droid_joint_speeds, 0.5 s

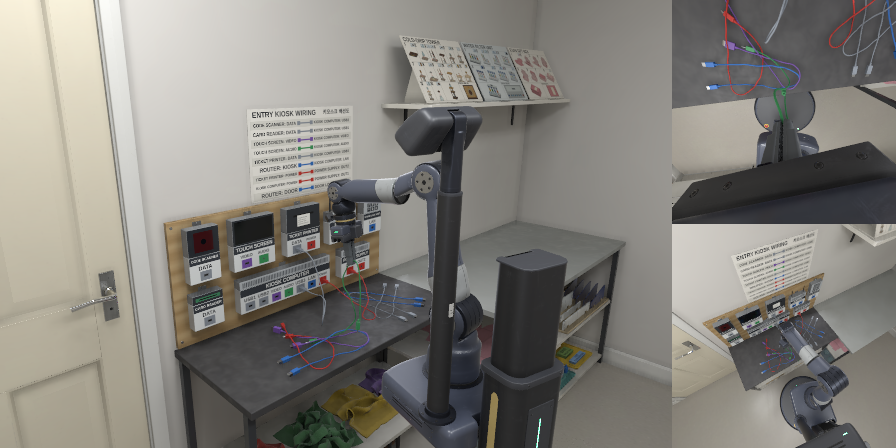R joints -18 18 79 -1 92 -7, 422 114 297, -15 -7 -99, 43 -90 0, 3. Torso joints 442. Base. Camera -828 842 820, 85 -46 -27, -48 -88 0

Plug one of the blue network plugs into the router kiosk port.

[-0.18, 0.14, -0.22, 0.03, 0.08, 0.17, 1.00, 0.000, 0.000, 0.000, 0.000]
